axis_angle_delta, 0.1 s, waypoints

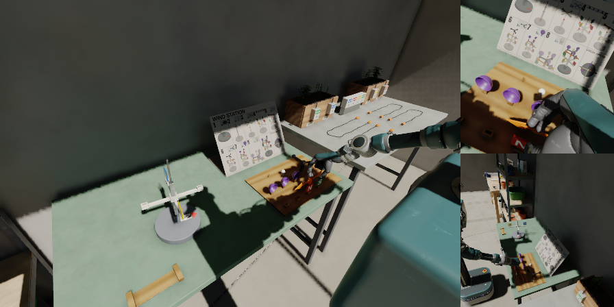R 451 -439 95, 1 33 -94, 100 -1 0, 20, tips 14 29 124, 24 64 126, 6 64 125, -10 40 66, -21 39 59. Base. Camera 88 270 683, 67 -49 -56, -58 -81 2

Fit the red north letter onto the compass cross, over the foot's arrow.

position: 0.1 0.2 -1.0; rotation: -0.65 0.26 0.71 0.4; gripper: 2.0; thumb: 0.0 0.0 0.0; index: -0.1 0.1 0.0; middle: 0.0 -0.1 0.0; ring: 0.0 0.1 -0.1; little: 0.0 0.0 -0.1
base: 0.0 0.0 0.0
